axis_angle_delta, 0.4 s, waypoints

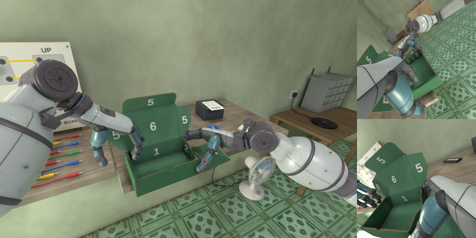R 875 -91 861, -1 89 -46, 100 1 0, 119, tips 18 -18 148, 28 141 145, 8 138 152. L 884 133 919, 6 2 -100, -2 100 2, 67, tips 22 -15 153, 30 -102 154, 7 -104 157. Base. Camera 454 161 1250, 79 -40 -46, -44 -90 2

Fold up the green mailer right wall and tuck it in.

right position: 0.0 -0.1 0.0; thumb: 0.2 -1.0 -0.4; index: 0.1 1.1 -0.7; middle: -0.2 0.8 -0.7
left position: 0.8 -4.2 -3.2; rotation: 0.90 0.43 -0.02 5.4; gripper: 6.6; thumb: 0.0 0.0 0.0; index: 0.0 0.0 0.0; middle: -0.1 0.2 -0.3
base: 0.0 0.0 0.0
